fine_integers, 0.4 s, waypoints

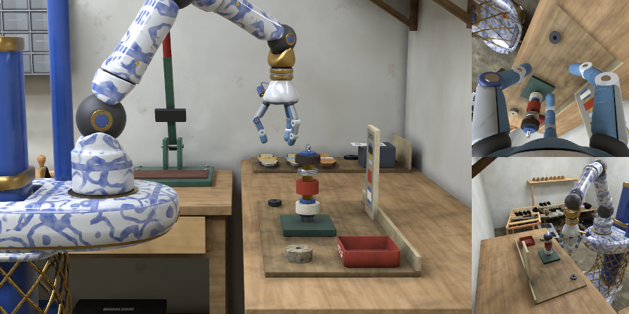R 482 215 203, 0 0 -100, 100 4 0, 68, tips 0 -42 147, 36 21 147, -36 21 147. Base. Camera 338 -1628 457, 2 99 -16, 100 -2 0
48197,21528,20265,-21782,-22612,5,6793,0,-4190,14652,3644,2083,14666,-3645,2091,14669,0,0,0

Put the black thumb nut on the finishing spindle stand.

47208,25545,11961,-21800,-22614,-77,6811,0,-4173,14654,3550,2079,14669,-3755,2142,14670,3,10,4
